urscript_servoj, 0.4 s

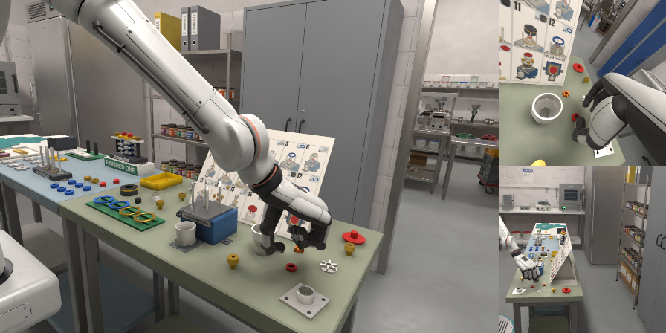R joints 48 18 115 49 16 -63, 520 -399 44, 8 4 -100, 81 -58 4, 15, tips 24 41 155, 24 93 156, 9 62 106, -14 57 93, -31 56 84. Torso joints 514. Base. Camera 3 -631 371, 80 55 -25, 57 -82 5
servoj([0.8317, 0.3112, 2.0118, 0.8502, 0.2849, -1.0916])
rq_move(227)
set_thumb([0.024, 0.041, 0.155])
set_index([0.024, 0.093, 0.156])
set_middle([0.009, 0.062, 0.106])
set_ring([-0.014, 0.057, 0.093])
set_little([-0.031, 0.056, 0.084])
set_torso([0.514])
set_base([0.000, 0.000, 0.0000])

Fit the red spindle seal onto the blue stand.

servoj([0.8318, 0.3802, 2.0273, 1.1919, 0.2380, -1.4173])
rq_move(228)
set_thumb([0.025, 0.041, 0.155])
set_little([-0.030, 0.056, 0.084])
